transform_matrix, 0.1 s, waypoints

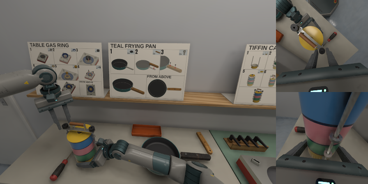R 538 344 26, 16 85 -50, 98 -19 0, 115. L 542 412 249, 0 0 -100, -74 67 0, 35. Base. Head 5 28. Camera 146 11 664, 88 8 -47, 9 -100 0
right matrix: 0.093 0.983 0.161 0.538 0.488 -0.186 0.853 0.344 0.868 -0.001 -0.497 0.026; gripper: 0.115
left matrix: -0.672 -0.741 -0.001 0.542 -0.741 0.672 -0.001 0.412 0.002 0.000 -1.000 0.249; gripper: 0.035
base: 0.000 0.000 0.000
head: 0.088 0.490

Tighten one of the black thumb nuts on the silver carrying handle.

right matrix: 0.093 0.984 0.152 0.538 0.496 -0.178 0.850 0.345 0.864 -0.003 -0.504 0.026; gripper: 0.105
left matrix: -0.670 -0.742 -0.002 0.542 -0.742 0.670 0.000 0.412 0.001 0.001 -1.000 0.259; gripper: 0.034
base: 0.000 0.000 0.001
head: 0.094 0.492
